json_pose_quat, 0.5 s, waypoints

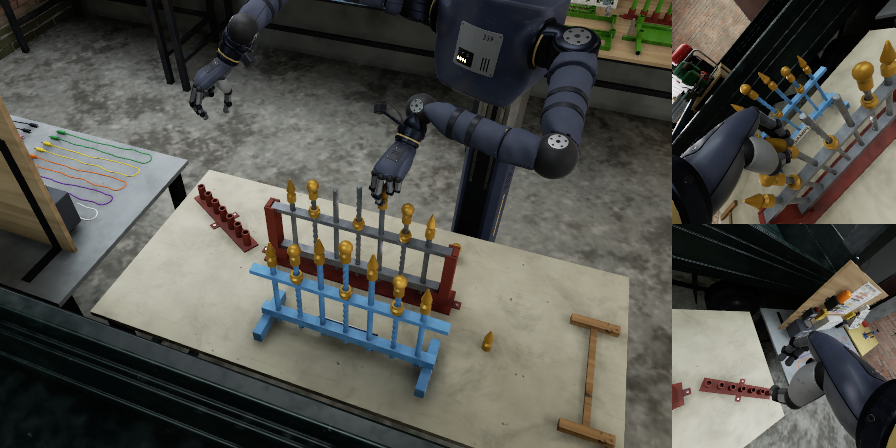R 657 -422 425, 0 0 -100, 90 -43 0, 40, tips 15 19 124, 24 74 125, 6 74 125, -10 41 66, -22 40 59. L 534 40 328, 10 3 -99, -99 -7 -11, 6, tips 13 -40 123, 24 -57 125, 5 -64 126, -10 -43 56, -22 -42 51. Base. Camera 1344 648 1252, -51 -48 -71, -68 74 -1
{"right": {"position": [0.657, -0.422, 0.425], "rotation": [0.001, 0.844, 0.536, 0.001], "gripper": 0.040, "thumb": [0.015, 0.019, 0.124], "index": [0.024, 0.074, 0.125], "middle": [0.006, 0.074, 0.125], "ring": [-0.010, 0.041, 0.066], "little": [-0.022, 0.040, 0.059]}, "left": {"position": [0.534, 0.040, 0.328], "rotation": [0.048, -0.732, 0.679, -0.027], "gripper": 0.006, "thumb": [0.013, -0.040, 0.123], "index": [0.024, -0.057, 0.125], "middle": [0.005, -0.064, 0.126], "ring": [-0.010, -0.043, 0.056], "little": [-0.022, -0.042, 0.051]}, "base": [0.000, 0.000, 0.000]}

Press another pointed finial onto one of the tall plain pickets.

{"right": {"position": [0.661, -0.421, 0.424], "rotation": [0.001, 0.844, 0.536, 0.000], "middle": [0.006, 0.075, 0.125]}, "left": {"position": [0.533, 0.042, 0.329], "rotation": [0.042, -0.732, 0.680, -0.015], "gripper": 0.000, "thumb": [0.016, -0.048, 0.120], "index": [0.022, -0.052, 0.124], "middle": [0.006, -0.055, 0.123], "ring": [-0.010, -0.043, 0.057], "little": [-0.021, -0.041, 0.052]}}
